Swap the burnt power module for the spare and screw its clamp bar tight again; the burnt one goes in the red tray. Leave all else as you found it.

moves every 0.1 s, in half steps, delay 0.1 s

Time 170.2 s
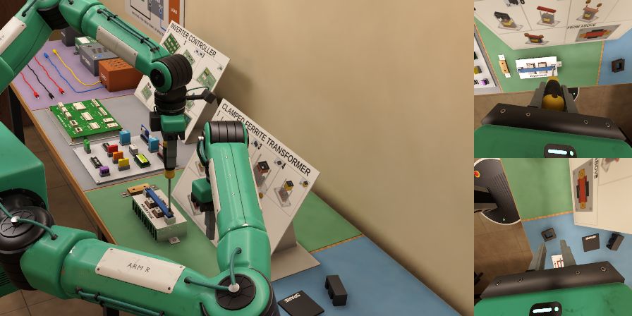C529 R501690505500600500587500550030e509655415 L471678560500600501515501401031e397605613

L497502501498626499500
L500502500499626502500e519550526
L500502500499624502500
L497502501498624499500e516546520
L497502498498624499500
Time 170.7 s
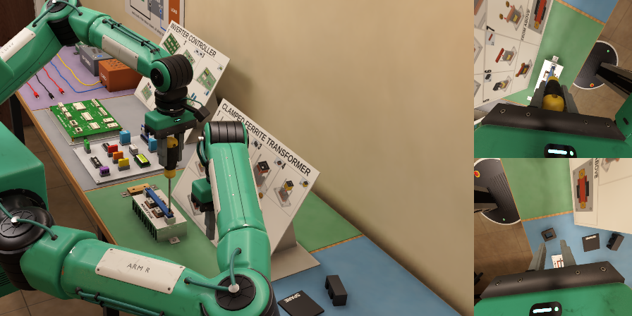C529 R501690505500600500587500550030e509655415 L471678560500600501418500443031e401616620

L496502500498624499500e514544519
L497502501498624499500
L499502502497624501500e514544516
L497502501498624499500
L497502501498624499500e513540509
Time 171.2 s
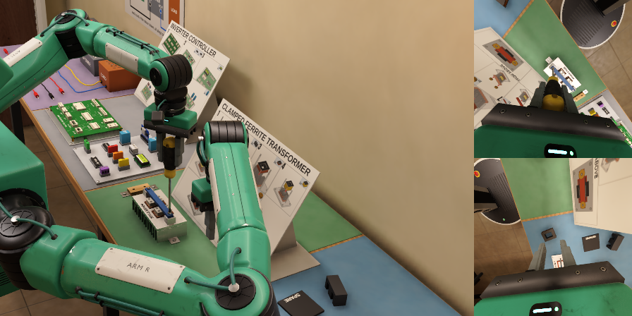C529 R501689505500600500587500550030e509655415 L471678561500600500412500547031e405627625

L497502501498626499500
L497502501498624499500e513538506
L497502501498624499500
L497502501498624499500e511534505
L497502501498616499500
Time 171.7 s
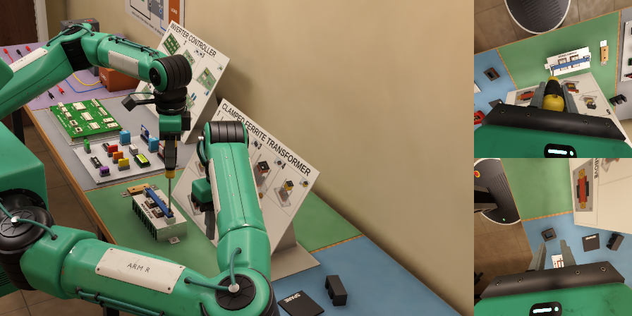C529 R501689505500600500587500550030e509655415 L471678561500600500502500600031e407636627

L498502499500576500500
L498502499500532500500
hold
hold
L497496501
L497492501498492499500
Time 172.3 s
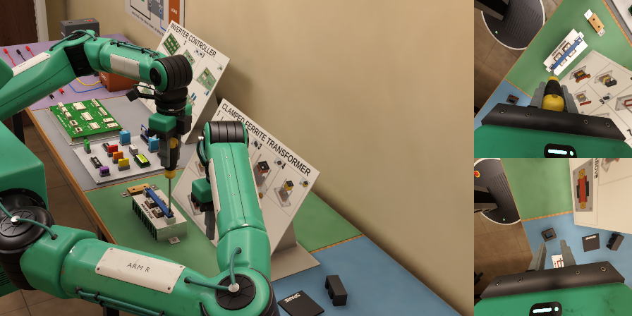C529 R501689505500600500587500550030e509655415 L471678561500600501545499589031e409640627

L497492501498450499500e494484498
L498496499500406500500e490470496
L496496502500382500500
L496496502500378500500
L496498502500376500500e493470493
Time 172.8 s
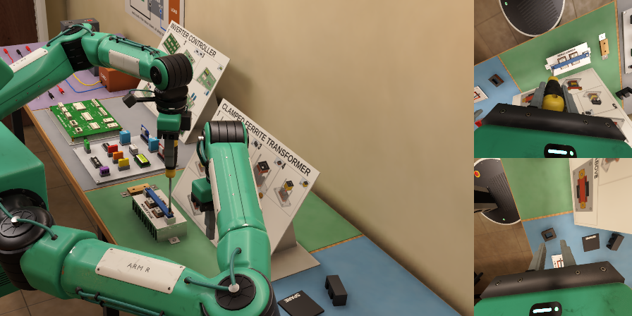C529 R501689505500600500587500550030e509655415 L471677561500600500492500600031e407635626

L498498496502376501500
L498496496502376501500e491462487
L496498500500378500500
L496498502500378500500e488464490
L496498502500376500500
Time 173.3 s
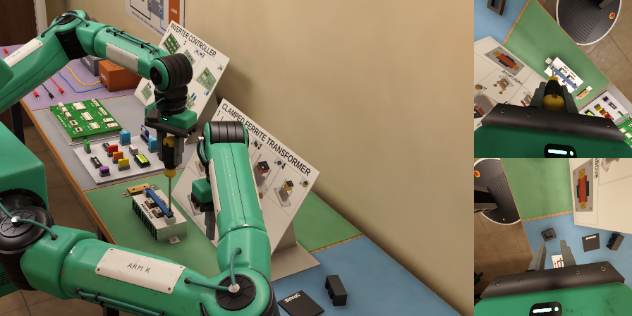C529 R501690505500600500587500550030e509655415 L471677560500600500407500538031e404627625

L497496501500376500500e489460484
L496498500500378500500
L496496500500378500500e488456478
L497498501500376500500
L497496501500376500500e488456474
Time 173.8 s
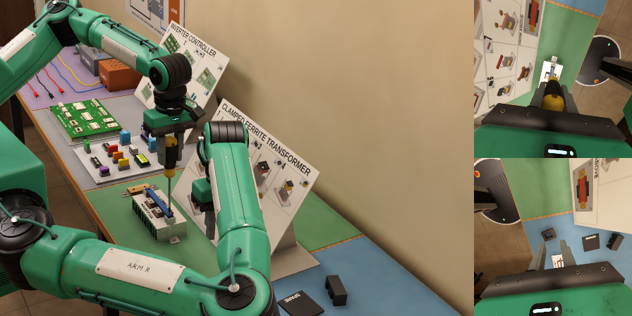C529 R501689505500600500587500550030e509655415 L471677560500600500418500443031e401616621

L496498500500376500500
L497496501500376500500e487454468
L496498500500378500500
L497496501500378500500e485454460
L496498500500376500500
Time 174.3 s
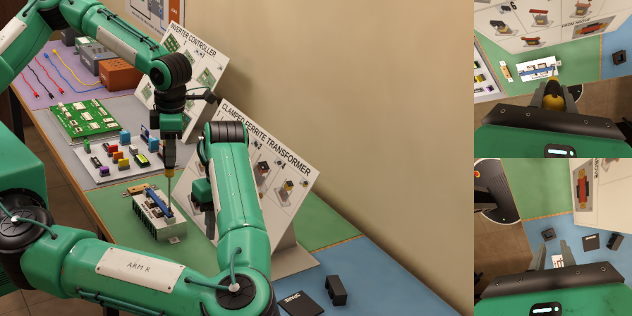C529 R501689505500600500587500550030e509655415 L471677560500600500514500401031e397604613

L497496501500376500500e486454451
L496498502500386500500
L496502500501426498500
L496506500501478498500
L497504501500544500500e511518519
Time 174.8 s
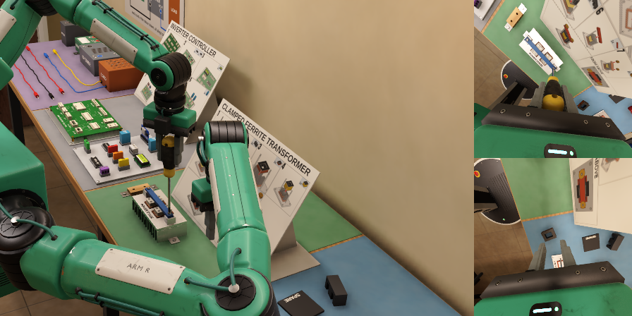C529 R501689505500600500587500550030e509655415 L471677560500600500593500462031e393594603

L497502501499594502500
L497500501499618502500e519550548
L498502503497624501500
L499502502497624501500e521554542
L497502498500624500500
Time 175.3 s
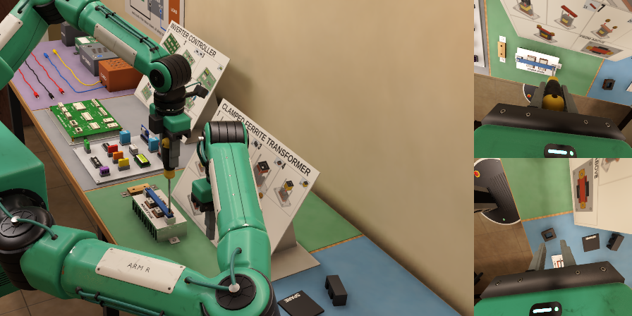C529 R501690505500600500587500550030e509655415 L471678560500600501546500411031e396602611

L498502499500624500500e520550532
L499502502497626501500
L499502502497624501500e517552530
L496502500498624499500
L498502499498624499500e516544520
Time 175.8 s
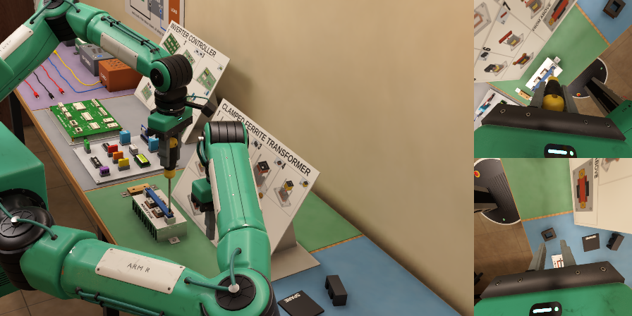C529 R501690505500600500587500550030e509655415 L471678561500600500441500419031e400614620

L497502501498624499500
L496502500498624499500e515546517
L496502500498624499500
L497502501498626499500e517544511
L501502498499626502500
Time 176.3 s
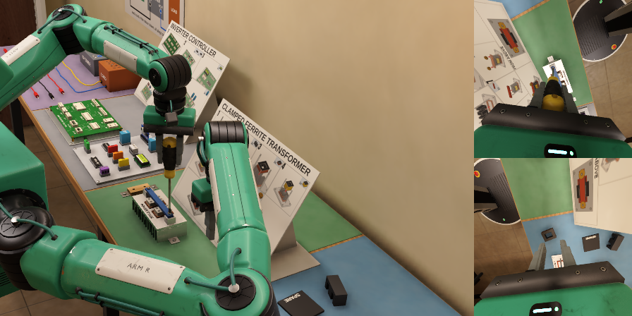C529 R501690505500600500587500550030e509655415 L471678561501600501401501515031e404625624

L497502498500624500500e515536507
L496502500498624499500
L494502501497624498500e510538511
L499502502497624501500
L500502500499624502500e512536503
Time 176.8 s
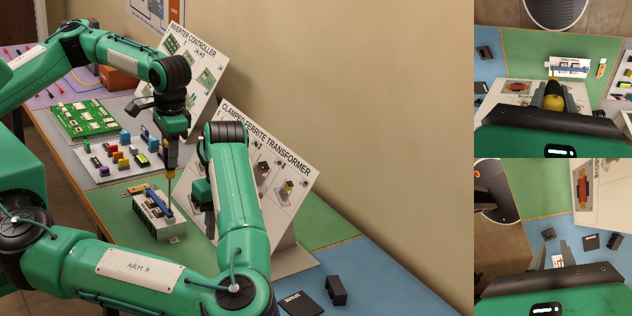C529 R501689505500600500587500550030e509655415 L471678561501600501469499595031e407634626

L498502499500616500500
L497502501498576499500
hold
L497502501498506499500
hold
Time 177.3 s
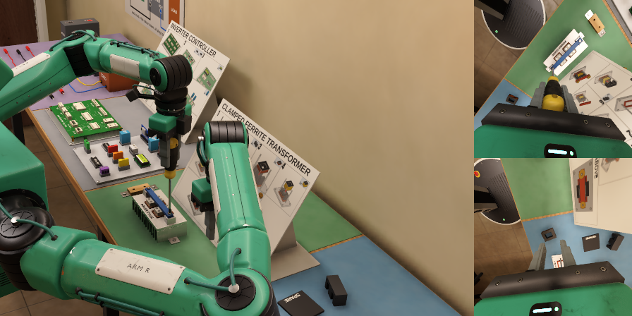C529 R501689505500600500587500550030e509655415 L471678561500600500545500589031e409640627

hold
L497496501
L498492499500490500500
L498492499500450500500e494480498
L498496499500406500500e492472497
